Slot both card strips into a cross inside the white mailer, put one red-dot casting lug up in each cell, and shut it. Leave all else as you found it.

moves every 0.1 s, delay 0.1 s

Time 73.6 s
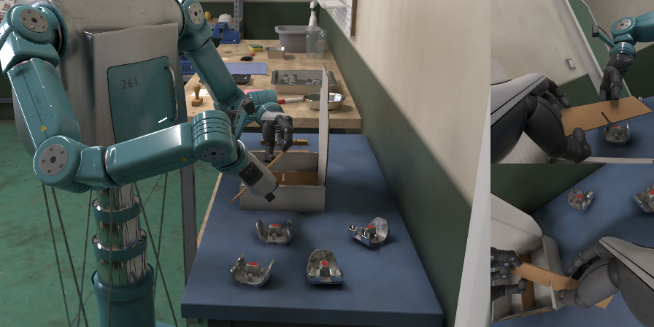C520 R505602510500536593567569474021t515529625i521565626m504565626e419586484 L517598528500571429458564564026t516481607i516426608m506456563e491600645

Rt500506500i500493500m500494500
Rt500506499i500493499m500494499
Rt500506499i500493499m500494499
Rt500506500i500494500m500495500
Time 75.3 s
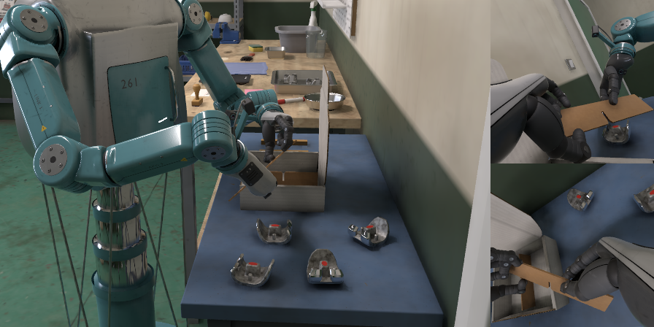C520 R505602510500536593567570473000t515540624i522553626m504553625e419586484 L517598528500571429458564564029t516484608i516424608m506456563e491600645

Lt500504504i499495503m500501504
Lt500503503m500501507
Lm500501507
Lt500500498m500500506
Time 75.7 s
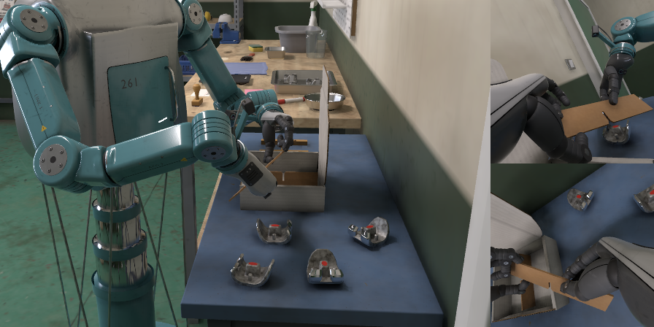C520 R505602510500536593567570473000t515540624i522553626m504553625e419586484 L517598528500571429458564564034t516488611i516420611m506457570e491600645

L500498502t500499498m500500504
L500493506
R502500503498499498500 L500487513m500500502
R507498510494498495500 L500480520
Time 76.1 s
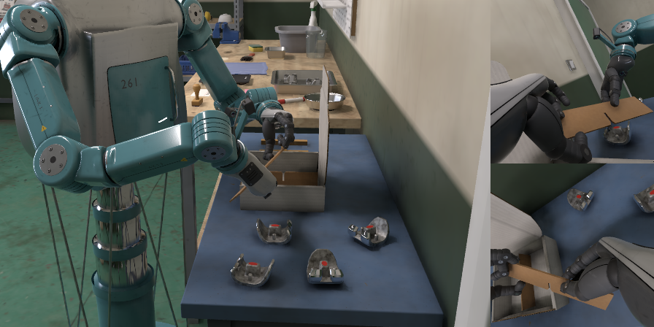C520 R505602510500537593568569473000t515540624i522552626m504554625e419586485 L517595530500571429458564564033t516486609i515419611m506457574e491599647

R512496519489496492500 L502473526500499500500
R516494528485493488500 L507466532501499500500
R519491536482490485500 L512462534501498500500
R520487543480487483500 L518459533501498500500
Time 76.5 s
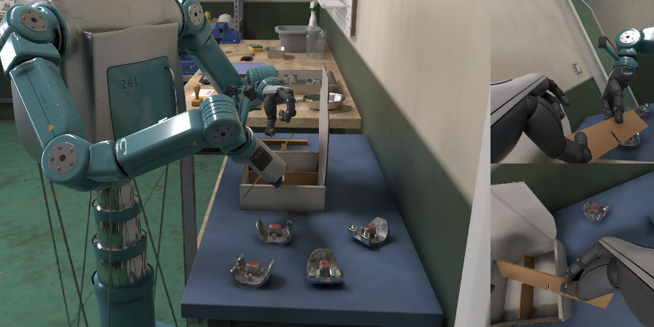C520 R512600521499555583580550468000t515540624i522552626m504554625e423586488 L520581543501571430457564564033t516486609i515419611m506457574e496593657

R519486546480486482500 L522459531502497501500
R517488546481485482500 L524459530502497501500
R513494541484486483500 L524460530502497501500
R509501534488487484500 L524461532502496500500
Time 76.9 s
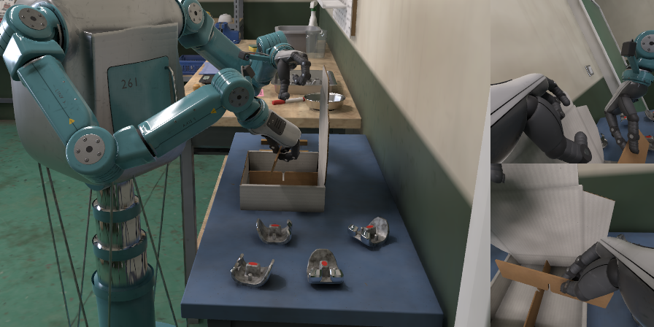C520 R519596539500577564595520477000t515540624i522552626m504554625e432584493 L530564556503573432453561564033t516486609i515419611m506457574e506578668

R506508526491489486500 L524464533502495500500
R503512519495490488500 L523470534502495501500
R501511512498493491500 L522480535503494501500
R500506505 L521491536504493500500
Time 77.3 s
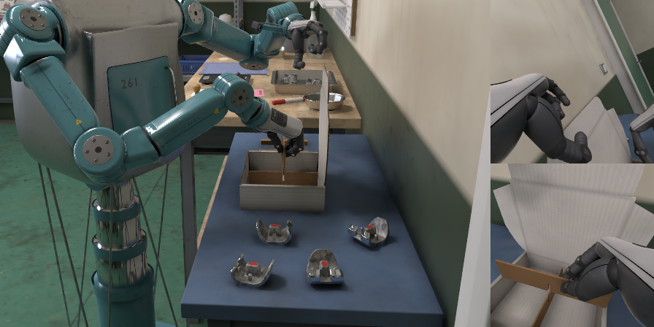C520 R521600547505582557600501490000t515540624i522552626m504554625e431587496 L540552571508576435448559562033t516486609i515419611m506457574e506562680

R499502502500499499500 L518504535504492500500
Rt503516494i498488495 L515518534504491501500
R500500500 L513530533504489501500
L511540532505488501500
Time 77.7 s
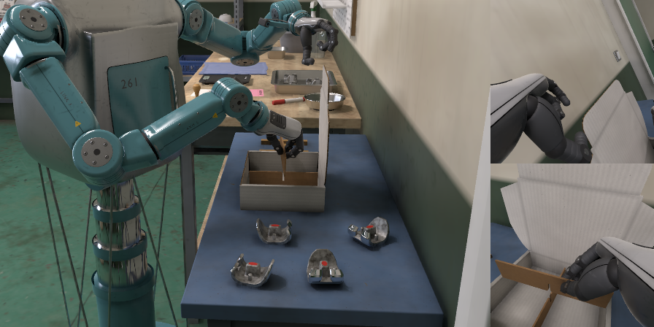C520 R521601548505582557600500491000t515540624i521552626m504554625e430587497 L547558586515579441440555558033t516486609i515419611m506457574e496567686

L510546530504488501500
L511548527503487502500
L512547524502487502500
L512544519501487502500
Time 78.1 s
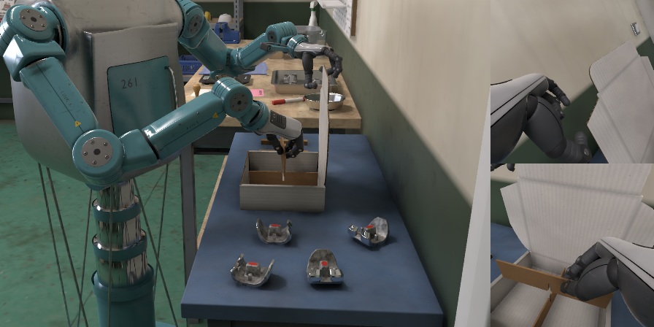C520 R521601548505582557600500491000t515540624i521553626m504554625e431587497 L552577598524582447429551548033t516486609i515419611m506457574e481580686

L511539514500489502500
L510533510499490502500
L508524507499493502500
L504512503
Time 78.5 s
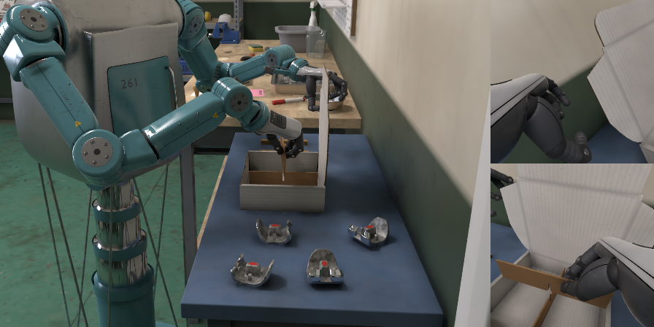C520 R521601548505582557600500491000t515540624i521553626m504554625e431587497 L557591603528582450421550536033t516486609i515419611m506457574e473587682

L501503501500499500500
L500500500
hold
R500503500500501499500
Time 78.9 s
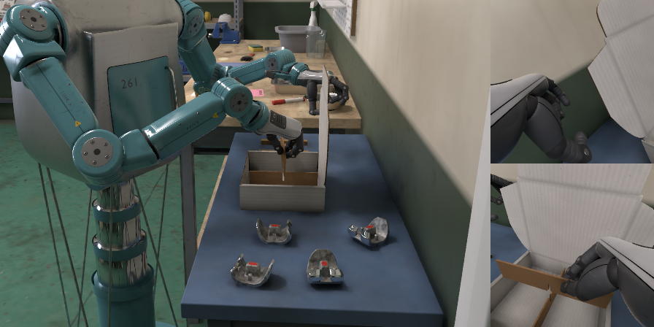C520 R521601548505582557600500491000t515540624i521553626m504554625e431587497 L557592603529582450421550536033t516486609i515419611m506457574e472588681

R500509501501504498500
R499513501502505497500
R499514501501504498500e490508501
R499513500
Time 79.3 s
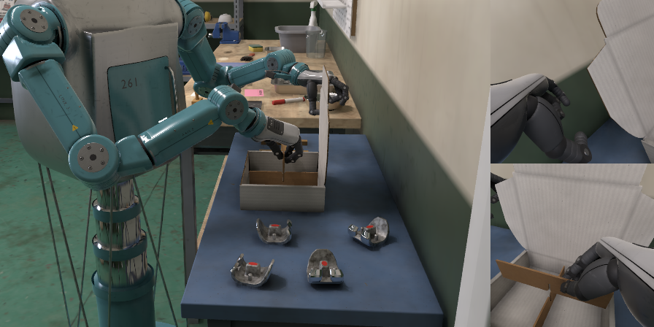C520 R521605548511581558599497486000t515540624i521553626m504554625e427590498 L557592603529582450421550536033t516486609i515419611m506457574e472588681

R500513500500501500500
R500513500
R500512500
R500512500
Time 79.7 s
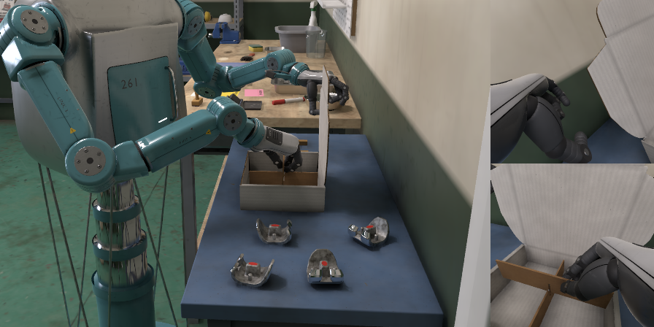C520 R521611548511581558599497485000t515540624i521553626m504554625e425592498 L557592603529582450421550536033t516486609i515419611m506457574e472588681

R500513500
R500513500
R500512500
R500512500
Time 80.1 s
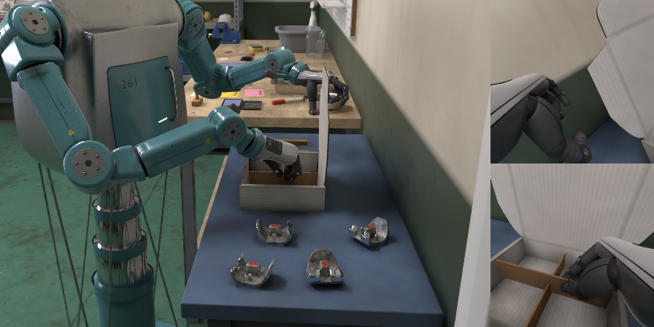C520 R521616548511581558599497485000t515540624i521553626m504554625e424593499 L557592603529582450421550536033t516486609i515419611m506457574e472588681

R500511500
R500508500
R500504500
hold
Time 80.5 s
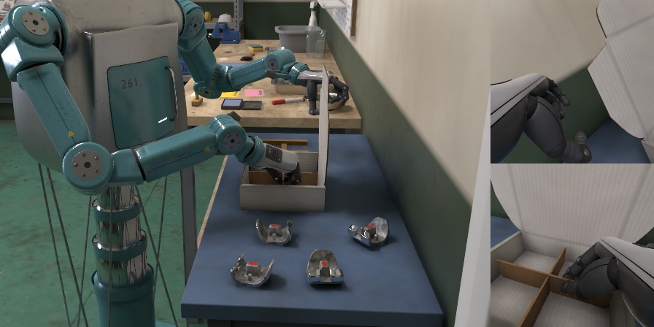C520 R521619548511581558599497485000t515540624i521552626m504554625e423594500 L557592603529582450421550536033t516486609i515419611m506457574e472588681

hold
Rt501509497i500493497m500498499 L499484496501500501500t501495497i501505497
Rt500501500i500499500m500499500 L499467491502501501500t501489497i501510497
Rt500499500i500501500m500501500 L499454486503501501500t501489498i501511498
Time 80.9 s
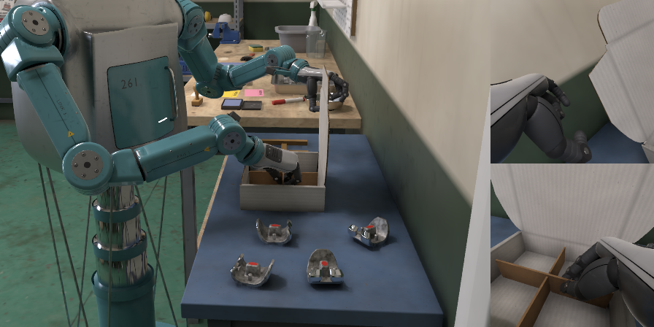C520 R521619548511581558599497485000t515539625i521553626m504554625e423594500 L556585601528583451421548537026t516482607i516425608m506457574e477586681

Rt500499500i499501500m500502500 L498448483503501502500t500498499i500501499
Rt500498500i500502500m500502500 L497446480504503501500t500498499i500502498m500500498
Rt500498500i500503500m500503500 L495448478506505500500t500501500i500503500m500499500
R500495496t500492499i500510499m500508500 L492454474507507499500t500499500
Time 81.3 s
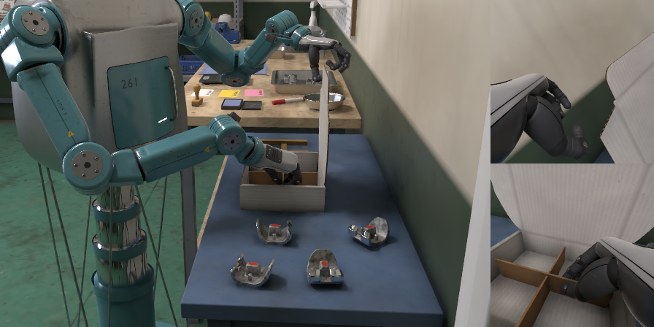C520 R521620548511581558599497485004t515537625i521555626m504557625e423594500 L555563593525586456422545543018t516476606i517430607m506457573e498573680

R499488492i500509499m500507500 L488461470508509498500t500501500i500500501m500500501
R498481488t500495500i500506500 L486473469510511497500t501496499i501503499m500500499e536457488
R497476485 L485483468511513495500t500499500i500501500m500501500e532484471
R495471481500500499500 L481492462512517493500t500499500i500502499e531503457
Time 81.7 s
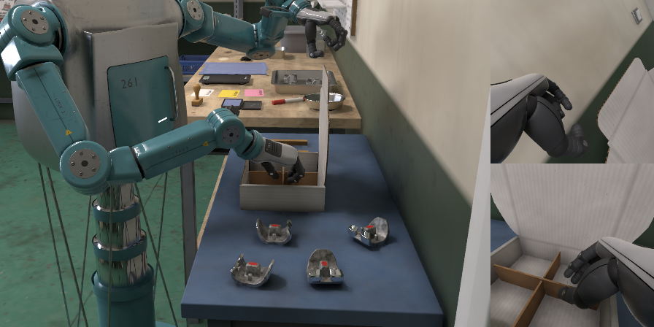C520 R520612543512581558599497485018t515530624i521564626m504564625e423592496 L549551581523591466431540560015t517475606i518433607m506456574e514557674

R493465478500499498500 L476500455514520492500i500499500m500500501
R486468471499497496500 L473507452516523491500
R478473465498494493500 L471513450517525490500t501499500
R472478462496493490500 L470517450517525490500
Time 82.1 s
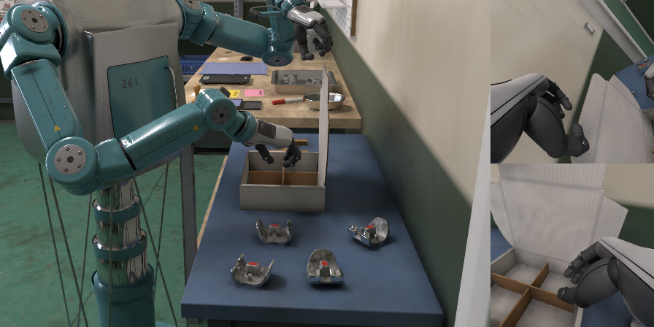C520 R514599532514581557599490489018t515530625i521564626m504564625e418588486 L538554562527594479460530587015t517475606i517432607m506457575e525559651

R470478461493493489500 L470518450517524490500t500499500
R470477461490493488500 L472521450516523490500i500501500
R470474463487494487500 L474525451514521490500
R469473464485495486500 L477529453512518491500
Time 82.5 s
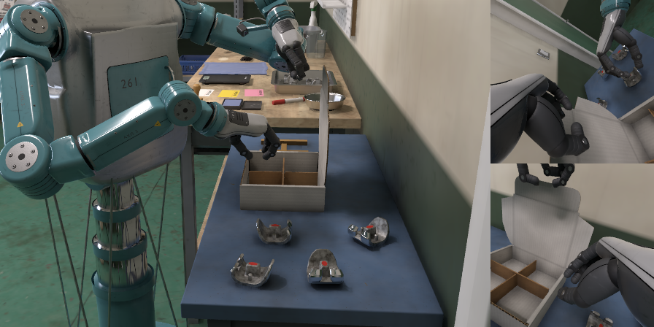C520 R502589515524585546596472501018t515530625i521564626m504564625e402582474 L527564541536593492495511599014t517474606i518433607m506457575e529559627

R468473466483496484500 L479532455509515492500
R469475469483497483500 L482536456506512493500
R470478473483498483500 L486539458504509493500
R473482478485499485500 L489542460502506494500
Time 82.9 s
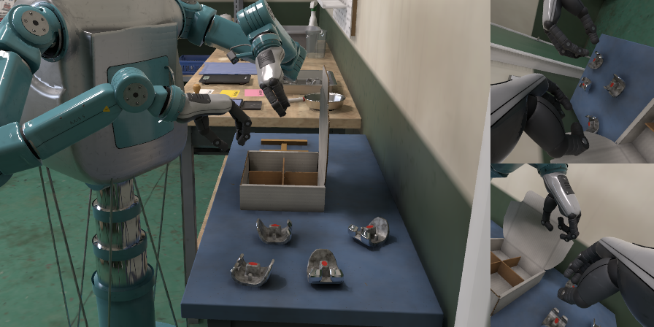C520 R489579501544586526586451515018t515530625i521564626m504564625e382574467 L519578522545589495514498599014t517474606i518433607m506457575e525562610

R477486483488500487500 L492544461500504495500
R485492490492500491500 L494546463498502495500
R494497496 L495546465497501495500
L496542468496501496500
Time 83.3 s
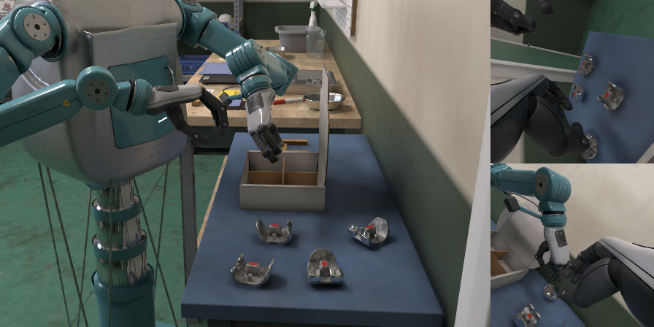C520 R482574496555582515579443522018t515530625i521564626m504564625e370568466 L516597506552585493518497598014t517474606i518433607m506457575e517570600

L497537472497501497500
L497530478497500498500
L498523483497500498500
L499515489
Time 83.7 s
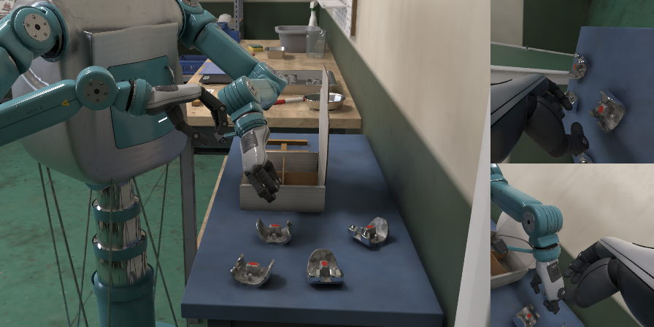C520 R483574495555582515579443522018t515530625i521564626m504564625e370568466 L515610496556582490519499598014t517474606i518433607m506457575e510574594

hold
hold
hold
hold
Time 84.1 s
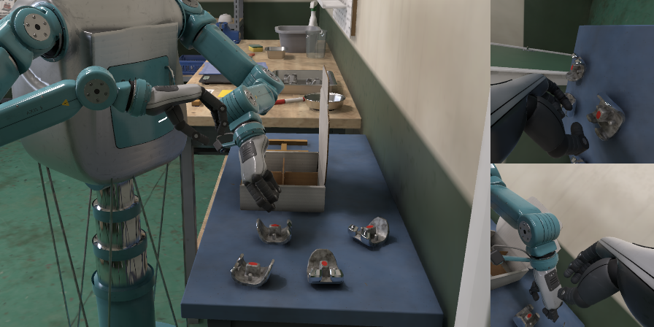C520 R483574496555582515579443522018t515530625i521564626m504564625e370568466 L514611495556582489519500598014t517474606i518433607m506457575e509575594

L498511500500497500500
L495522500500495500500
L496526501500495500500
L500524500500496500500e493507499
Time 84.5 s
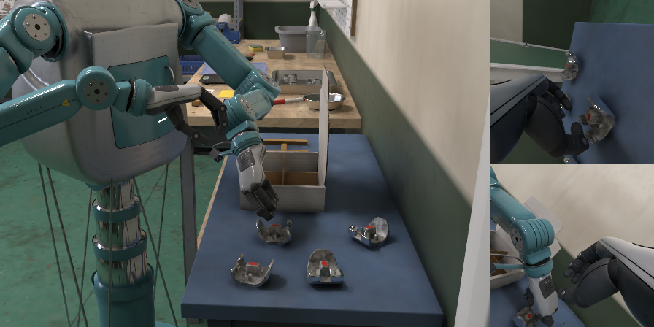C520 R483574495555582515579443522018t515530625i521564626m504564625e370568466 L513618495556582492514500599014t517474606i518433607m506457575e506579593

L503520500
L504514500
L502508500
hold
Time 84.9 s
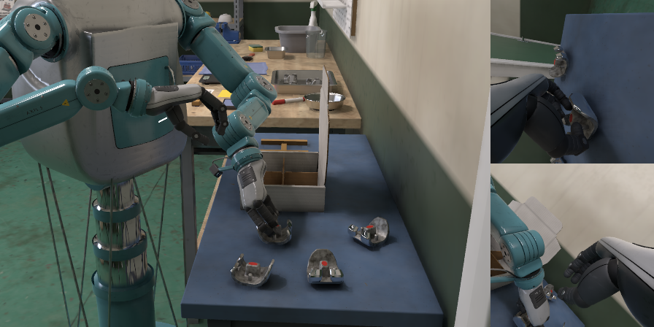C520 R483574496555582515579443522018t515530625i521564626m504564625e370569466 L514625495557582493512500599014t517474606i518433607m506457575e505580593

hold
Lt501498500i500502501
R500500500 Lt500495500i500504501
hold
Li500505500
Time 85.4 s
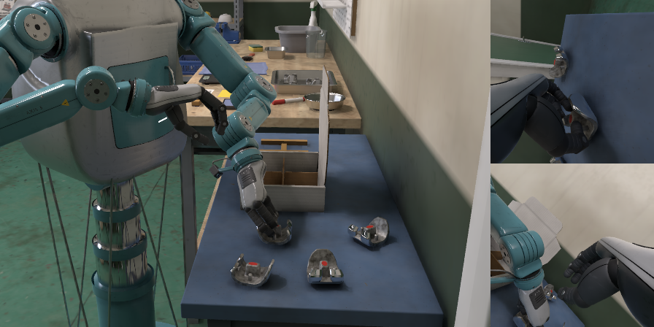C520 R483574496555582515579443522018t515530625i521564626m504564625e370569466 L514625495556582493512500599008t517470606i518436607m506457575e505580593

Lt500498500i500505500
Li501505500
Lt501498500i501504500
Lt501497500i500499500
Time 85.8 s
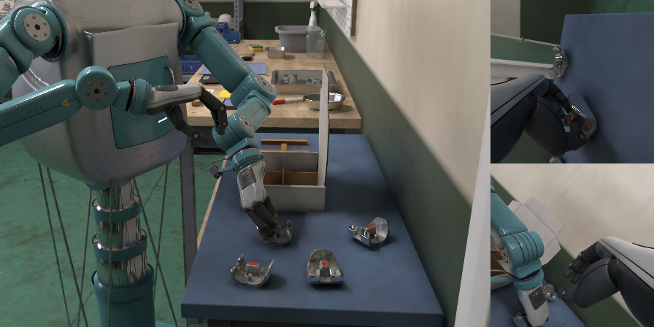C520 R483574496555582515579443522018t515530625i521564626m504564625e370569466 L514625495557582493512500599004t518467606i519440608m506457575e505580593

Lt500498499i500503499m500500499
L501502500t501492495i502509495m500500497
L501503500t502486492i503515491
Lt502484491i503517490m500500497
Lt502483491m500500497
Lm500500497
Lm500500497
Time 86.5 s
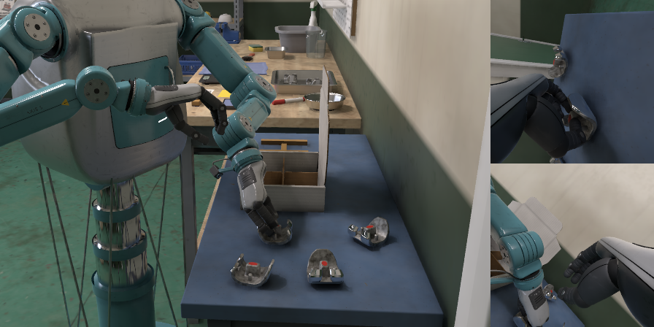C520 R483574496555582515579443522018t515530625i521564626m504564625e370569466 L514625495557582493512500599003t518467606i519441608m506456569e504580593

Lm500500497
hold
L500501500m500500497
L500493500
L500482501m500500497
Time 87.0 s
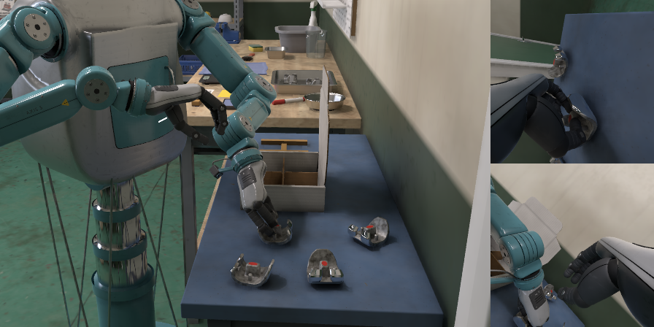C520 R483574496555582515579443522018t515530625i521564626m504564625e370569466 L514624495556582494512499599003t518467607i519441608m506456565e505580593

L501468502
L501462507
L504466517i503517489m500499499
L506475530
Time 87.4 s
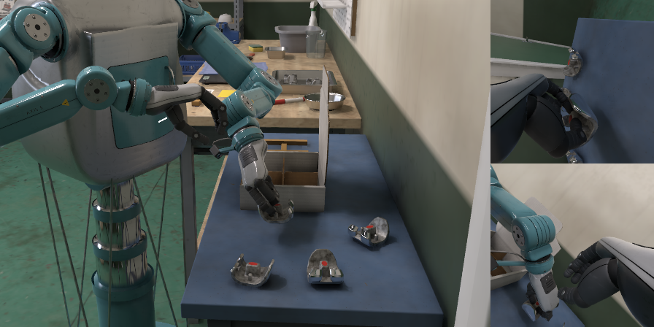C520 R483574495555582515579443522018t515530625i521564626m504564625e370568466 L515611499557582493512500599003t518467607i519441608m506456563e510576596

L510481543500500501500
L511485552e523497548
L513488556500500502500
L513490558
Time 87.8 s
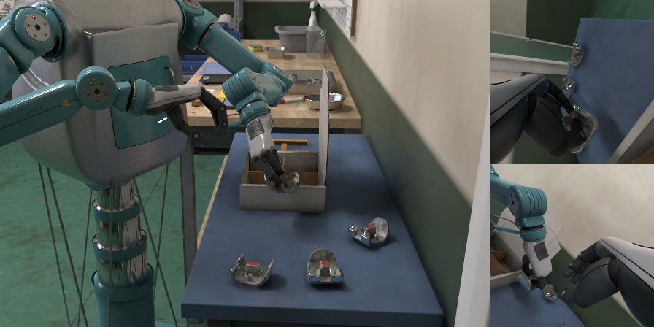C520 R483574496555582515579443522018t515530625i521564626m504564625e370569466 L520604519555583492512501599004t518467607i518442608m506455563e519575614

L513493558
L513497558
L514504558500498501500t501482489
L515508557
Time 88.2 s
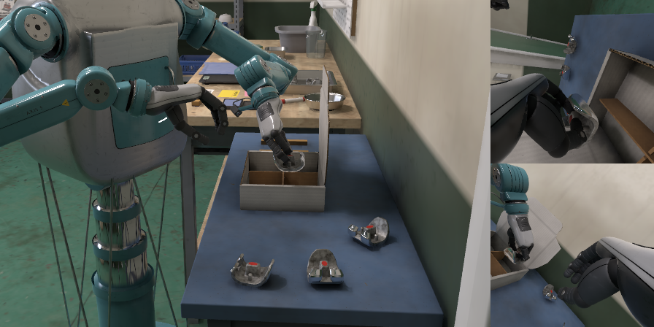C520 R483574496555582515579443522018t515530625i521564626m504564625e370569466 L526604544555583493512501599004t518467607i518442608m506455563e521573640

L514508552501498500500
L513506546501498499500
L513503537e493480539
L512504529500499498500e494482529
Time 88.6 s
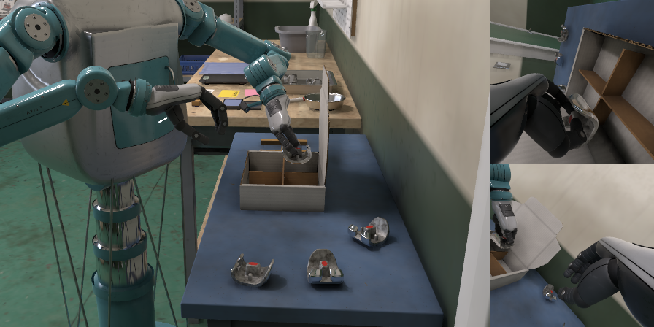C520 R483574496555582515579443522018t515530625i521564626m504564625e370569466 L532606563555583494509501600004t518467607i518442608m506455563e518565661

L508515519e493493518
L505526510501499499500e493504508
L502532505
L500531501
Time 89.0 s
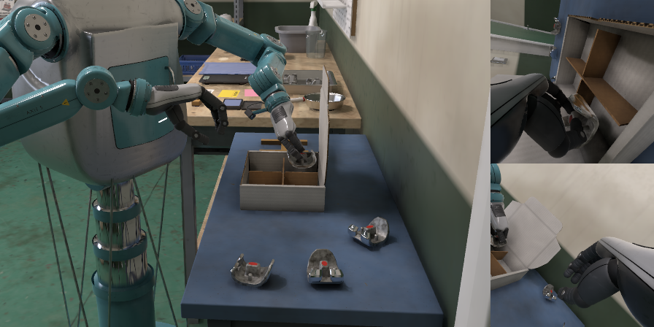C520 R483574496555582515579443522018t515530625i521564626m504564625e370568466 L535616569557582495508500600004t518467607i518442608m506455563e515566666

L499525500
L499517500
L499508500
L499503500
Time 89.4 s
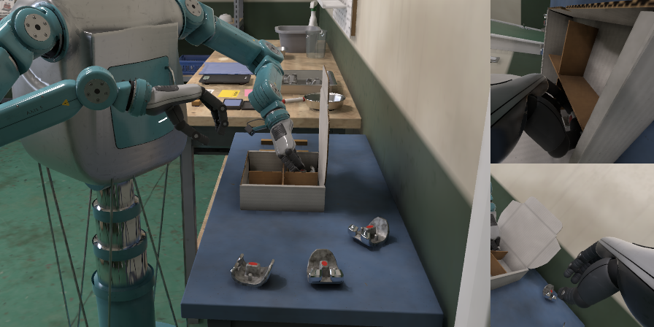C520 R483574496555582515579443522018t515530625i521564626m504564625e370569466 L535624569557582495508500600003t518467607i518441608m506455563e514569666

hold
hold
L500499500
hold
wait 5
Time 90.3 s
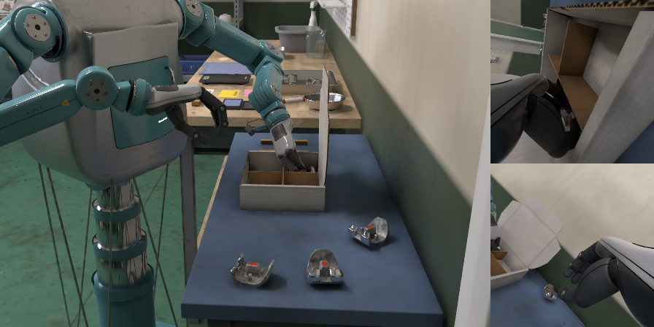C520 R483574496555582515579443522018t515530625i521564626m504564625e370569466 L535624569557582496508500600004t518467607i518441608m506455563e514569666

hold
L500500500t500487493i502513492
Lt500496498i501504498
Lt500501500i500499500
Lt500502500
Lt500503501i500498500
Lt500502500i500498500
L500499500
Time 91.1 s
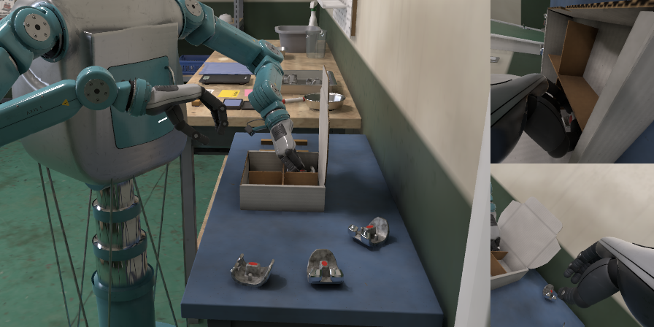C520 R483574496555582515579443522018t515530625i521564626m504564625e370569466 L535624569557582496508500600007t518470607i518439608m506455563e514569666

L500493500t500499499i499498499m500501505
L500484500m500501506
L500473500t500498500m500500507
L500466500t500499500m500500506
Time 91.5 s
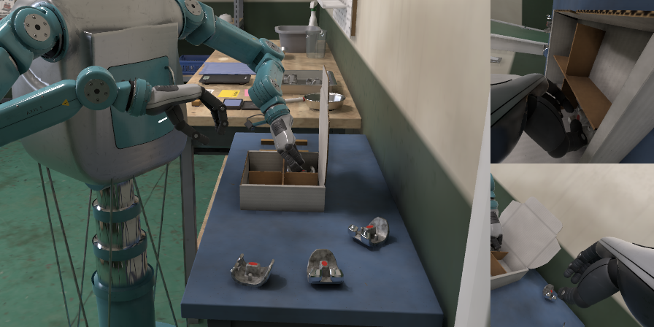C520 R483574496555582515579443522018t515530625i521564626m504564625e370569466 L535617569557582495508500600007t518469607i518437608m506456569e515566666

L500466501i500501500m500500505
L500472500i500501500m500500502
L500484500m500500502
L500495500
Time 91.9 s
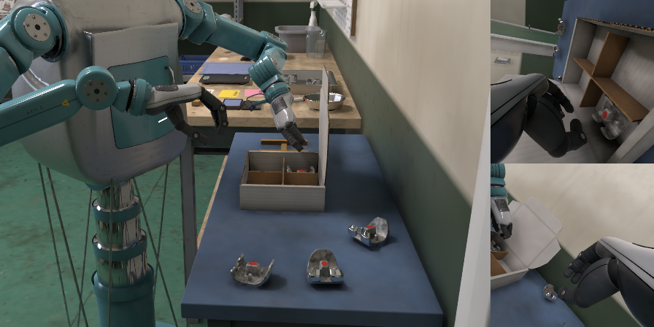C520 R483574496555582515579443522018t515530625i521564626m504564625e370569466 L535606569557582495508500600006t518468607i518438608m506457573e517562667

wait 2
B500499500
B501494502
B502484506
B503473511
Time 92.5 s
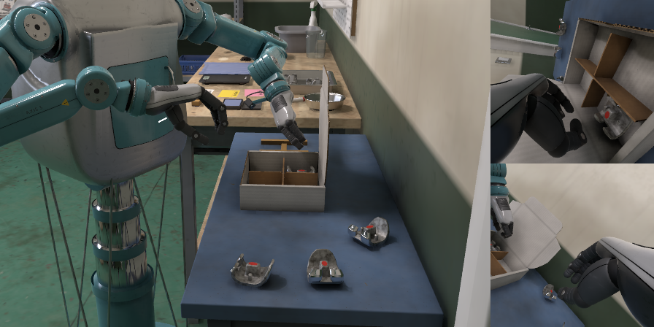C520 R483574495555582515579443522018t515530625i521564626m504564625e370569463 L534606568557582496508500600006t518468607i518438608m506457574e515562665

B504463515
B505454518
B506447520
B507442522
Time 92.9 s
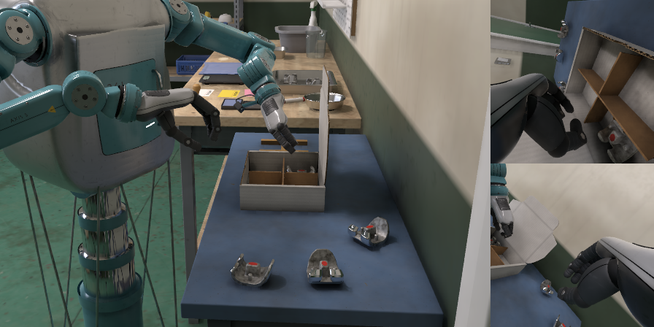C520 R479574482554582518578443526018t515530625i521564626m504564625e367569443 L526606558557582498503500600006t518468607i518438608m506457574e502562653

B507438524
B507436525
B508436525
B508438524
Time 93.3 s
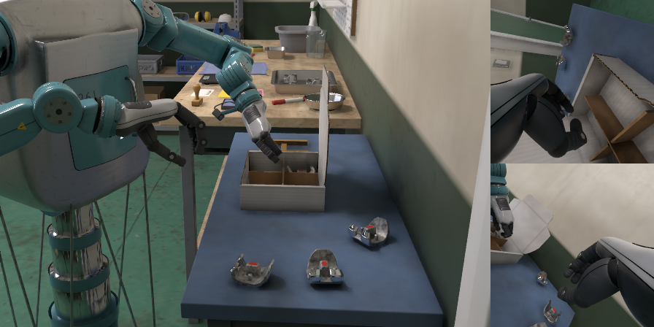C520 R473574462553582522576443532018t515530625i521564626m504564625e366569415 L515606542557582503495500600006t518468607i518438608m506457574e483562634

B507441523
B506446521
B505453518
B505461515
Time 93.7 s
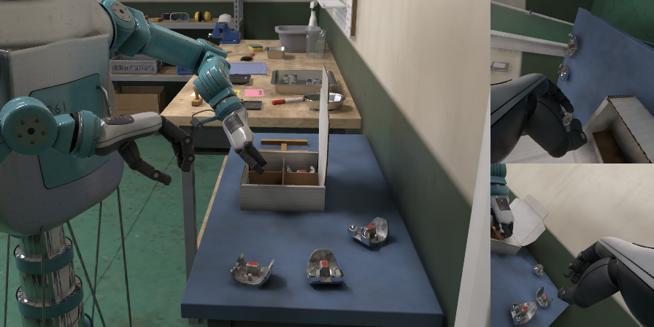C520 R470574443551582526573443537018t515530625i521564626m504564625e366569390 L507606526557582507489500599006t518468607i518438608m506457574e469562616

B504470512
B502480508
B501491504
hold
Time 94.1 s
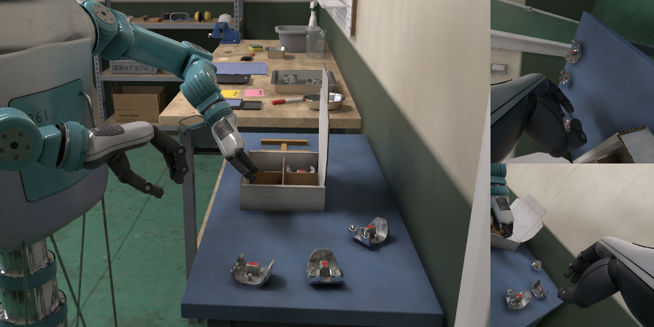C520 R469574434550582528572443539018t515530625i521564626m504564625e366569380 L503606518557582509485499599006t518468607i518438608m506457574e464562609

hold
hold
hold
hold
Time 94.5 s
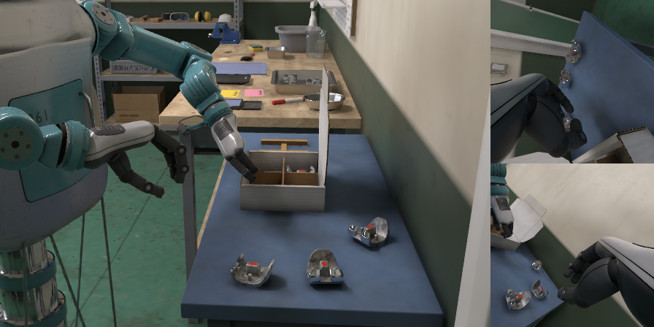C520 R469574435550582527572443539018t515530625i521564626m504564625e367569381 L503606519557582509485500599006t518468607i518438608m506457574e464562610

hold
L514502492500497500500t500501500i500499500
L529505483500493500500t499506501i499494500
L541507475500491500500
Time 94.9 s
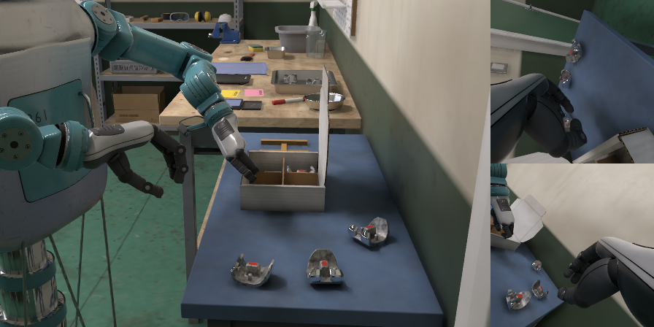C520 R469574435550582527572443539018t515530625i521564626m504564625e367569381 L507606516556582510482500598007t518469607i518437608m506457574e467565604

L547507472500489500500t500504500
L550507470500488499500t500501499i500499500
L551507470500488499500
L550508470500489499500
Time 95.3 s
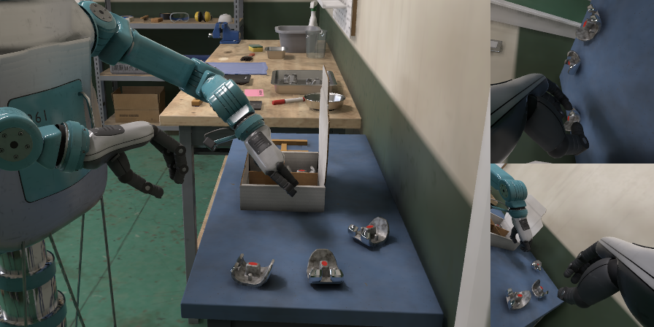C520 R469574435550582527572443539018t515530625i521564626m504564625e367569381 L527610505554582520467499594014t517473607i517432608m506457574e475572585

L548508472500489499500e515501450
L543507475499490499500
L538505478499492499500
L530504482500493499500
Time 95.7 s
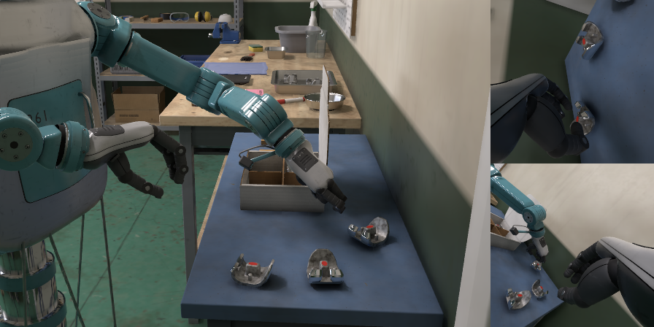C520 R469574435550582527572443539018t515530625i521564626m504564625e367569381 L546613493550582527452500588014t517473606i517432608m506457574e480571564

L523503486500495499500
L513502493
hold
hold
